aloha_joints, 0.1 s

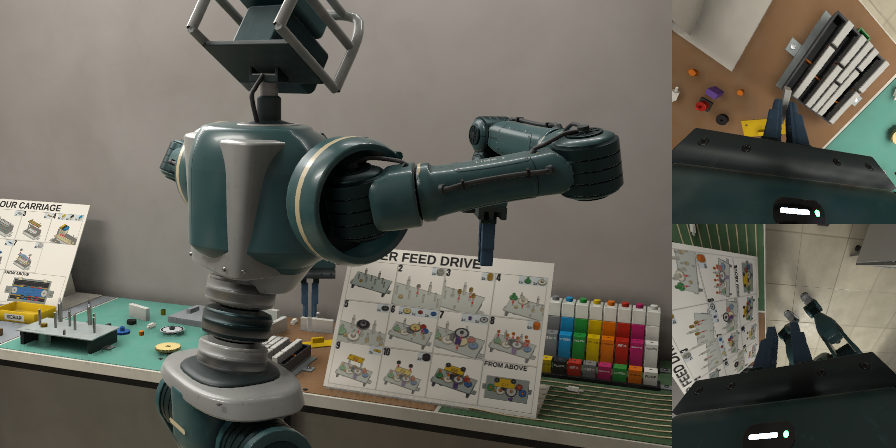R joints 104 41 -91 117 104 -93 -69, 377 -129 1115, -2 0 -100, -56 -83 1, 19. L joints 81 84 -107 113 91 -68 -93, 326 376 905, -10 -16 -98, -87 49 0, 8. Torso joints 468. Base. Camera -596 -1200 1408, 52 84 -17, 85 -53 1
[1.419, 1.466, -1.860, 1.966, 1.580, -1.179, -1.619, 0.07, 1.818, 0.709, -1.580, 2.037, 1.822, -1.625, -1.208, 0.17, 0.468, 0.000, 0.000, 0.000]

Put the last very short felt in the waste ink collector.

[1.389, 1.518, -1.868, 2.033, 1.542, -1.207, -1.838, 0.00, 1.818, 0.708, -1.580, 2.036, 1.822, -1.625, -1.208, 0.17, 0.468, 0.000, 0.000, 0.000]
